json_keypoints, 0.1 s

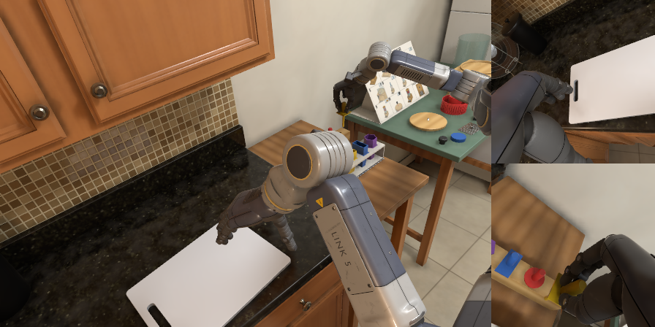R 498 -474 201, 0 0 -100, 88 -48 0, 8, tips 15 33 124, 24 55 125, 6 57 126, -10 40 57, -21 40 52. L 496 274 336, 0 0 -100, -100 0 0, 96, tips 15 12 123, 21 -106 124, 4 -106 125, -13 -107 122, -28 -104 102. Base. Camera 292 616 795, 42 -69 -59, -90 -42 -15
{"right": {"points": [497.8, -474.5, 320.7, 486.0, -467.6, 200.7, 510.5, -480.9, 200.8], "thumb": [15.3, 33.0, 124.4], "index": [24.1, 54.5, 125.5], "middle": [6.3, 57.1, 125.7], "ring": [-9.5, 40.4, 57.5], "little": [-21.4, 40.5, 51.7]}, "left": {"points": [496.7, 274.0, 456.1, 438.4, 273.9, 336.2, 554.4, 273.9, 335.9], "thumb": [15.1, 12.0, 123.1], "index": [21.1, -105.7, 124.2], "middle": [4.0, -106.2, 125.3], "ring": [-12.5, -106.9, 121.5], "little": [-28.1, -104.4, 102.2]}, "base": [0.0, 0.0, 0.000]}

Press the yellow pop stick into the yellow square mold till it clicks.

{"right": {"points": [480.1, -429.2, 334.1, 471.6, -424.1, 214.1, 489.2, -433.6, 214.1], "thumb": [16.3, 45.0, 121.4], "index": [22.1, 49.6, 123.4], "middle": [5.9, 50.4, 122.8], "ring": [-10.5, 41.4, 56.5], "little": [-21.1, 40.7, 51.3]}, "left": {"points": [496.8, 274.2, 456.1, 438.4, 274.1, 336.4, 554.4, 274.0, 335.9]}, "base": [0.1, 0.0, 0.000]}
